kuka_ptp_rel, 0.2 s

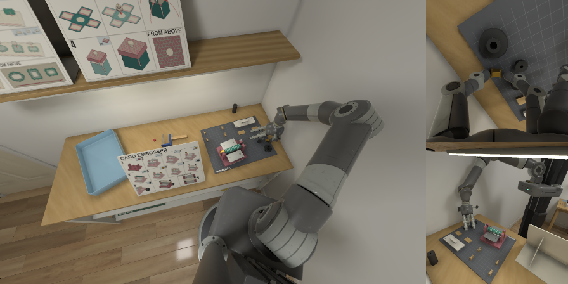R joints 23 71 32 85 -63 46 -77, 655 2 40, -1 2 -100, -14 99 2, 29, tips 0 -27 176, 30 125 157, 0 25 178, -30 125 157. Torso joints 925. Base. Head 20 61. Camera 2 180 977, 46 17 -87, 35 -94 0

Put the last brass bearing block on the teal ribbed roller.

PTP_REL {A1 -0.28, A2 0.66, A3 -0.26, A4 -0.51, A5 -0.08, A6 -0.30, A7 0.15}
GRIP(19.0)
SET_thumb({thumb_x 0.0, thumb_y 2.4, thumb_z 0.0})
SET_middle({middle_x 0.0, middle_y -3.3, middle_z 0.0})
